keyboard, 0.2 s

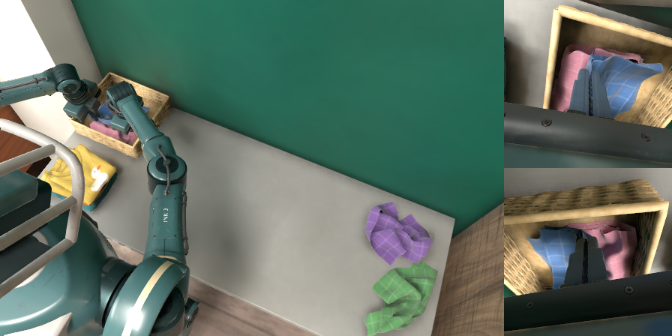R -323 1071 727, -11 97 20, -34 15 -93, 3. L -435 1057 752, 5 99 14, 38 -15 91, 2. Base. Camera 1911, 4 88 48, 100 -5 0

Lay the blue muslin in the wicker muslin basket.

R> f1 x2 L> x2
